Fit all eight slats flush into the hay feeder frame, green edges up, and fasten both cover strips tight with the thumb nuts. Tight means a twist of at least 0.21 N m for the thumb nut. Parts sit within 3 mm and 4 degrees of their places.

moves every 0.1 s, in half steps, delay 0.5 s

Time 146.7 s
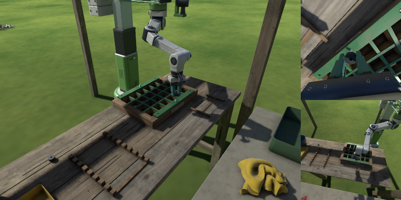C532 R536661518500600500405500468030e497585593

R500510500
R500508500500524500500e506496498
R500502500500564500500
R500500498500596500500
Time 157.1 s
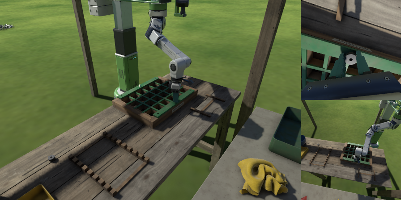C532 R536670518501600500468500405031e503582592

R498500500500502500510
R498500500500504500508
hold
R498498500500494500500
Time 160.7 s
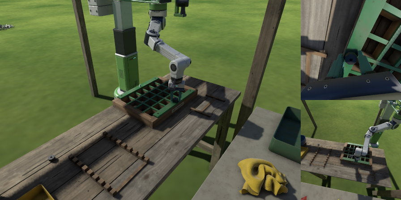C532 R536670518500600500400500506039e500591593

R500500500500546500500
R500500500500584500500e500496500
R500500500500606500500
R500500500500612500500e502490500
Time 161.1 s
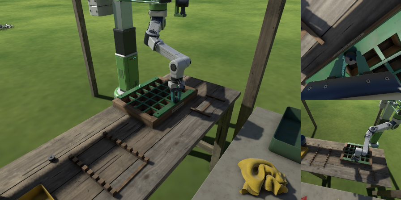C532 R536670518500600500407500464031e499591593

R500500500500612500500
R500500500500612500500
R500500500500612500500e502496498
R500500500500610500500
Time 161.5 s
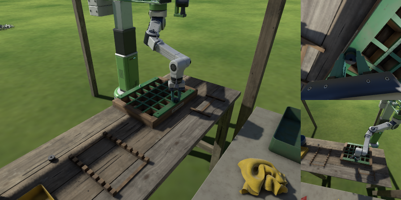C532 R536670518500600500400500504031e499591593

R502500500500610500500e504494498
R502500500500612500500
R502500498500612500500e508492499
R502500498500612500500
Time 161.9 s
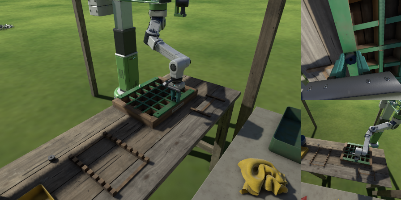C532 R536670518500600500441500581031e499590593

R502500498500612500500
R502500498500612500500e510494497
R502500498500612500500
R502500498500612500500
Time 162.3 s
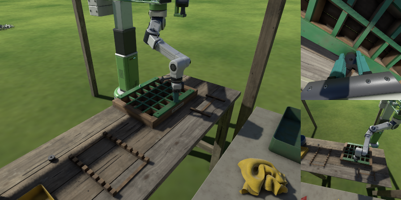C532 R536670518500600500507500600031e499589593

R502500496498610498500e504492498
R500500496498610500500
R500500496498612500500e506490498
R500500496498612500500
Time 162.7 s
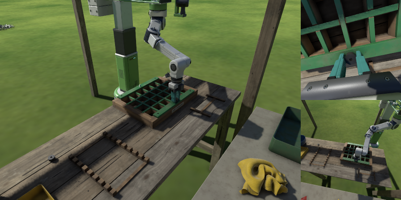C532 R536670518499600500577500564031e500587593

R500500496500612500500e510492499
R500500496500612500500
R500500496498612500500
R498500498498612502500
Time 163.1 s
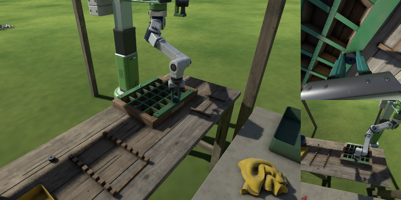C532 R536670518500600500600500490031e501586592

R498500498500612502500e514486497
R498500498500610500500
R498500498500610500500e514486497
R498500498500604502500
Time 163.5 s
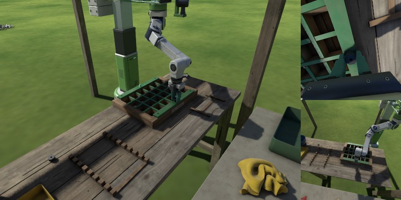C532 R536670518500600501562500422030e503584592

R498500498500568502500
R498500500500528500500
hold
hold
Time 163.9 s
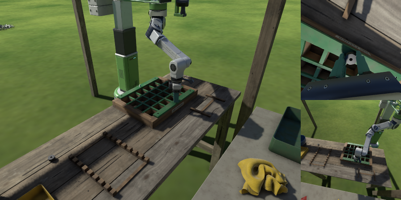C532 R536670518501600500488500401030e504582592

R498500500500502500510
R498500500500502500509
R498500500500502500500
R498500500500494500500
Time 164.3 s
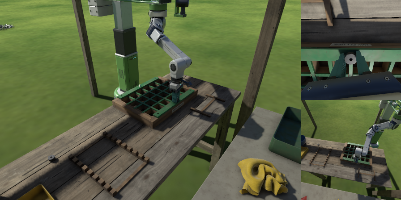C532 R536670518500600500449500414030e505580592

R498500500500456500500
R502498500500414500500e496508500
R500498500500394500500
R500498500500390500500e494510500
R500500500500388500500
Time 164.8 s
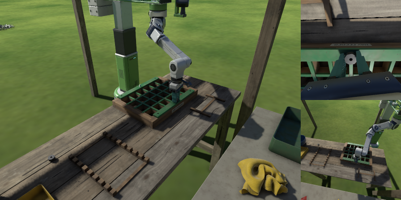C532 R536670518500600500448500414034e505580592

R502500500500388500500e494508500
R500500502500388500500
R500498500500388500500
R500500500500388500500e492508503
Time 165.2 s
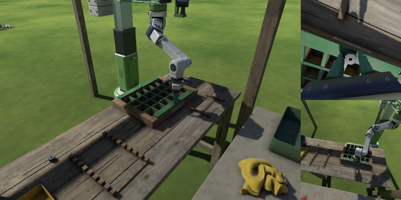C532 R536670518500600500495500400039e504582592

R498500500500388500500
R500498500500388500500e496506502
R500500500500390500500
R500500502500390500500e498502500
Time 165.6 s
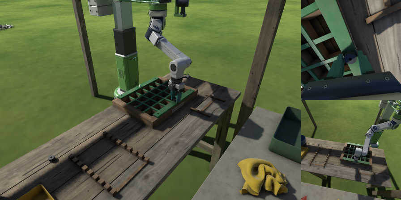C532 R536670518500600500569500427039e503584592

R500500502500388500500
R500498500500388500500
R500500500500388500500e498510500
R500500500500388500500
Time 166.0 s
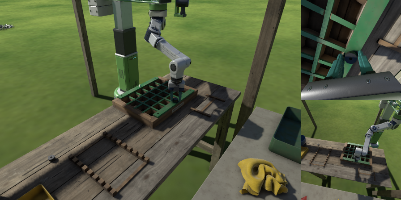C532 R536670518500600500600500499039e501586592

R500498500500388500500e498504502
R500500500500390500500
R500500500500390500500e500504500
R500500502500388500500
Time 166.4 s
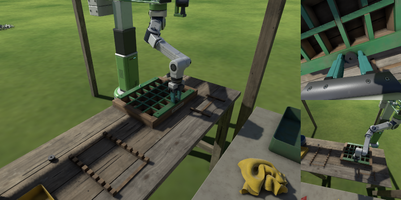C532 R536670518500600500563500577039e500588593

R500498500500388500500e498504502
R498500500500388500500
R500500500500388500500e500504500
R498500500500388500500
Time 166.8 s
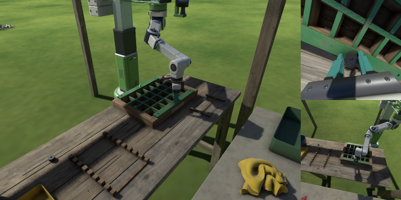C532 R536670518500600500498500600039e500589593

R500498500500388498500e498498502
R500500500500390498500
R500498500500396500461
R500500502500430500500
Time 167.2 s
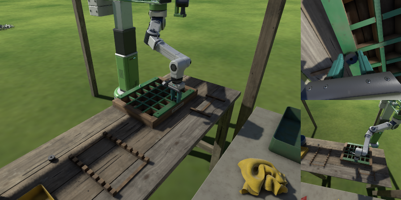C532 R536670518500600500427500568039e500590593

R500500500500470500500
hold
R500498500500506500500
R498498500498544500500e496494498
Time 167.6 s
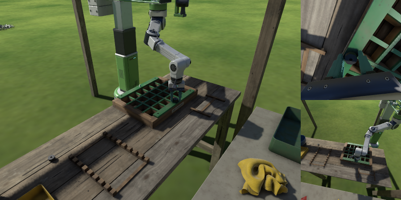C532 R536670518500600500400500495039e500591593

R500498500500584500500
R500498500500606500500e500490502
R500498502500612500500
R500498500500612500500
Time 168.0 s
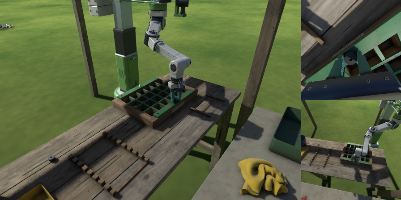C532 R536670518500600500407500465031e500592593

R500498500500612500500e500494500
R500498500500612500500
R502498500500612500500e504494496
R502498500500612500500
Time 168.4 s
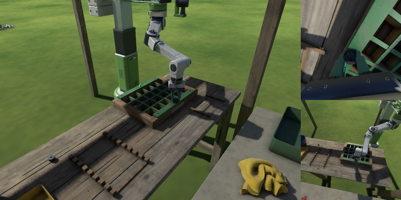C532 R536670518500600500401500513030e499591593

R502498500500610500500e506492496
R502498498500610500500
R502498498500612500500e510490497
R502498498500612500500
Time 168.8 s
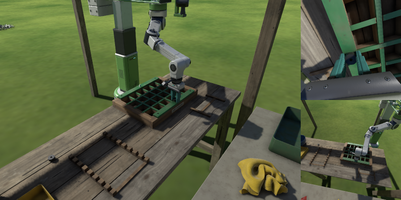C532 R536670518500600500449500586030e499590593

R502498498500612500500
R502498498500612500500e506496498
R502498496500612500500
R502498496500612500500e510492499
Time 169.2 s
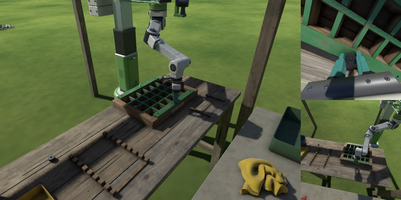C532 R536670518500600500526500597030e500588593

R502498496500612500500
R500498496500610500500e508488501
R500498496498610500500
R500498496498612500500
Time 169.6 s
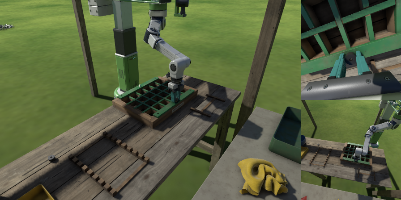C532 R536670518500600500582500557030e500587593

R500498496500612500500e510488499
R498498496500612502500
R498500496500612502500
R498500498500612502500
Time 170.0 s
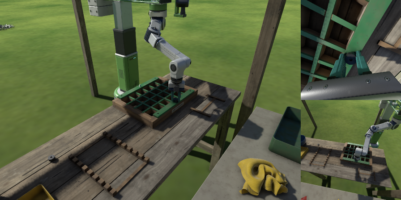C532 R536670518500600501598500481030e501586592

R498500498500612502500
R498500498500612502500
R498498498500604502500
R498498500500566500500
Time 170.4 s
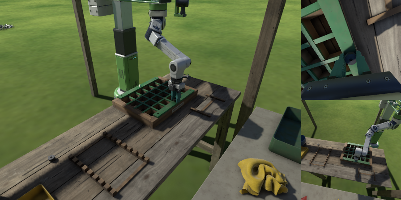C532 R536670518501600500555500416030e503584592

R498498500500526500500
Re516482497
hold
hold
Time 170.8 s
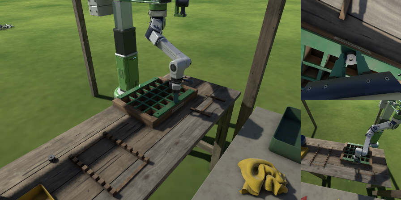C532 R536670518500600500478500402030e503583592

hold
R498498500500502500510
R498498500500504500509
R498496500
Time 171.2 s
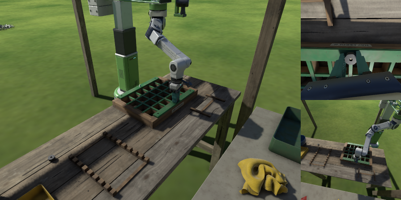C532 R536670518500600500450500413030e505580592

R498494500500494500500
R500496500500456500500
R502500500500414500500
R500500502500394500500e492510499
R498498502500390500500
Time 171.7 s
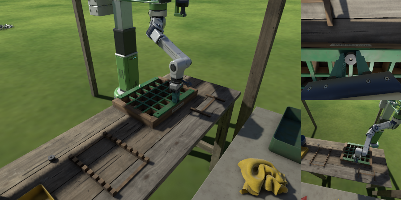C532 R536670518500600500449500414030e505580592

R500498500500388500500
R500500500500386500500e494510500
R500502500500388500500
R500500500500388500500
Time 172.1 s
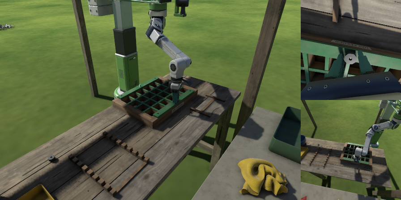C532 R536670518500600500477500403039e504581592

R500500502500388500500e496508500
R500498502500388500500
R500498500500388500500
R500500500500388500500e498510500
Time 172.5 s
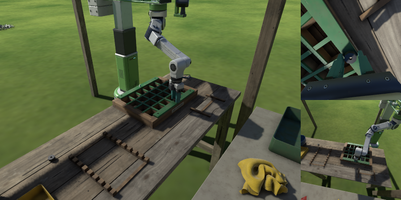C532 R536670518500600500554500416039e502584592

R500500500500388500500
R500500500500388500500e498504502
R500500500500388500500
R502498500498388500500
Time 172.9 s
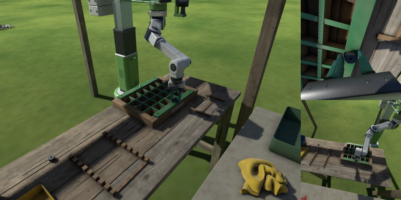C532 R536670518500600500598500481039e501585592

R500498500500388500500e496506504
R498500502500388500500
R500500500500388500500e500500502
R500502500500388500500
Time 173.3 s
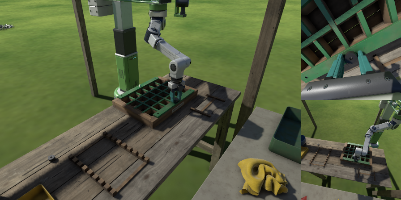C532 R536670518500600500582500557039e501587593

R500498498500388500500
R500500502500388500500e496504502
R498498502500388500500
R498498500500388500500
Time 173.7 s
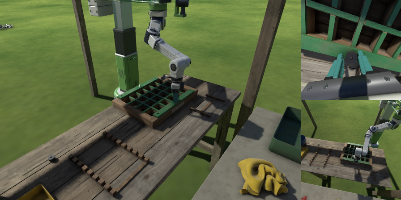C532 R536669518500600500516500599039e500589593

R500500500500388500500e500504500
R502500500500394498461
R500498500500430500500
R498500500500470500500
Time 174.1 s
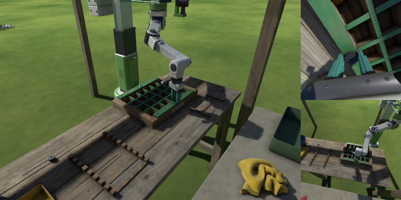C532 R536670518500600500440500580039e500590593

hold
R500500500500506500500
R500498500500540500500e500490502
R500498500500578500500
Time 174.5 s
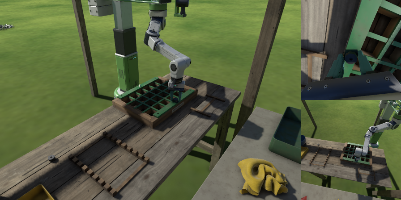C532 R536670518500600500401500513039e499591593

R500498500500598500500
R500498500500602500500e500492500
R500498500500602500500
R500498500500604500500
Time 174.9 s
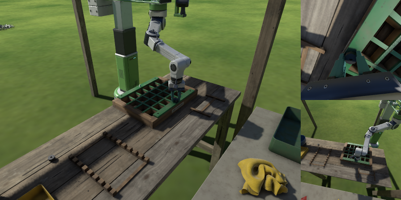C532 R536670518500600500400500501031e499592593

R502498500500604500500
R502498500500602500500e504490498
R502498500500602500500
R502500498500604500500
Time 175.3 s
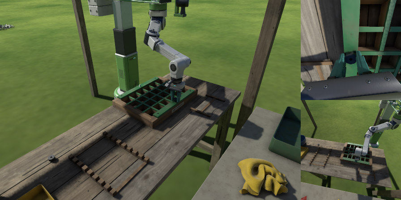C532 R536670518500600500420500560030e499590593

R502500498500604500500e506496498
R502500498500602500500
R502500498500602500500
R502500498500602500500e508492499
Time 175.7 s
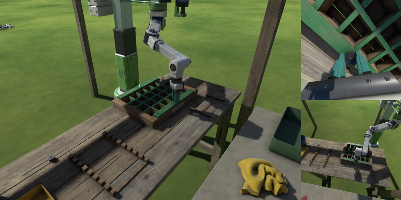C532 R536670518500600500481500598030e499589593

R502500498500602500500
R502500498500604500500
R500500496500604500500e508496499
R500500496500596500500
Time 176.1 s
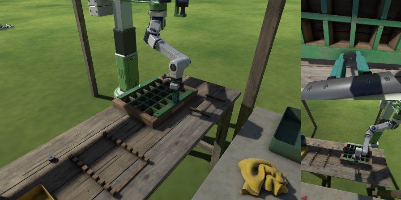C532 R536670518500600500552500585030e499588593

R500500496500562500500
R500500498500528500500
hold
hold
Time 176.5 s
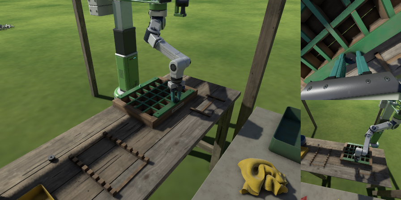C532 R536670518500600500596500528030e500587593

R500500498500502500510
hold
hold
hold
